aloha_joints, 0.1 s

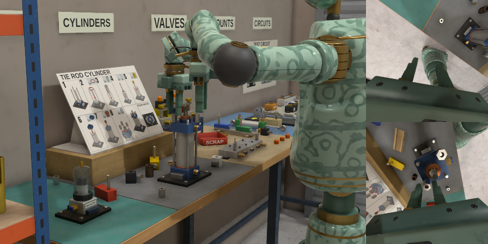R joints 81 -9 -59 58 113 -140 -135, 520 51 227, 0 0 -100, -92 39 0, 25. L joints 94 62 -73 126 146 -130 118, 366 264 285, 0 -1 -100, 12 -99 1, 44. Torso joints 385. Base. Camera -17 1530 506, 32 -93 -20, -95 -33 0
[1.640, 1.087, -1.267, 2.202, 2.554, -2.262, 2.068, 0.40, 1.409, -0.152, -1.022, 1.014, 1.977, -2.452, -2.363, 0.23, 0.385, 0.000, 0.000, 0.000]

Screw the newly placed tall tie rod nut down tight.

[1.639, 1.088, -1.267, 2.202, 2.554, -2.262, 2.068, 0.40, 1.408, -0.155, -1.016, 1.011, 1.977, -2.461, -2.405, 0.23, 0.385, 0.000, 0.000, 0.000]
